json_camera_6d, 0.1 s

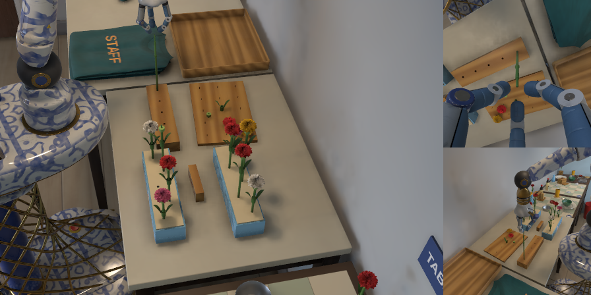R -204 -363 1643, -4 70 72, 68 -50 53, 20, tips 0 -18 147, 15 9 147, -16 9 147. Base. Camera 1225, 4 -70 -72
{"arm": {"position": [-0.204, -0.363, 1.643], "rotation": [-0.731, -0.509, 0.455, 0.682, -0.504, 0.530], "gripper": 0.020, "thumb": [0.000, -0.018, 0.147], "index": [0.015, 0.009, 0.147], "middle": [-0.016, 0.009, 0.147]}, "base": [0.000, 0.000, 0.000]}

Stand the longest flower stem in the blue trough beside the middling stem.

{"arm": {"position": [-0.205, -0.355, 1.651], "rotation": [-0.730, -0.510, 0.455, 0.682, -0.505, 0.530], "gripper": 0.020, "thumb": [0.000, -0.018, 0.147], "index": [0.015, 0.009, 0.147], "middle": [-0.015, 0.009, 0.147]}, "base": [0.000, 0.000, 0.000]}
